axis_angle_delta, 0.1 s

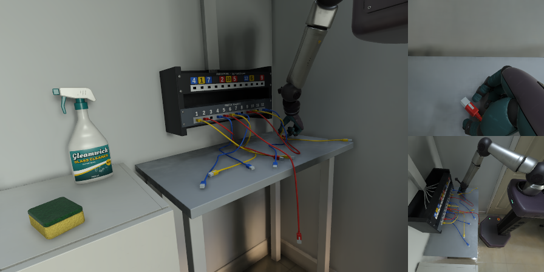R 594 -280 802, 56 12 -82, -28 -90 -32, 17, tips 15 24 125, 15 69 125, 6 44 75, -9 41 65, -21 39 59. Base. Camera -43 588 1031, 82 -53 -20, -56 -83 -8

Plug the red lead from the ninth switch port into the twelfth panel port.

position: 0.0 0.0 -0.4; rotation: -0.16 0.09 0.98 0.1; gripper: 1.7; thumb: 0.0 0.0 0.0; index: 0.0 0.0 0.0; middle: 0.0 0.0 -0.1; ring: 0.0 0.0 0.0; little: 0.1 0.0 -0.1
base: 0.0 0.0 0.0
